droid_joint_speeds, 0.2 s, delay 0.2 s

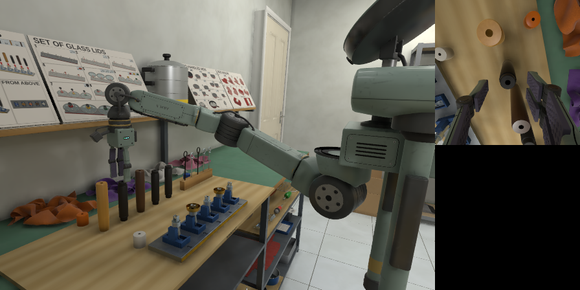R joints 16 110 -84 57 -76 105 -29, 832 155 168, 0 0 -100, 96 -30 0, 56. Torso joints 619. Base. Camera 190 705 427, 47 -86 -19, -87 -49 3

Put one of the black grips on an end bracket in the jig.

[0.08, -0.12, -0.04, 0.20, -0.04, -0.14, 0.08, 0.53, 0.000, 0.000, 0.000, 0.00]
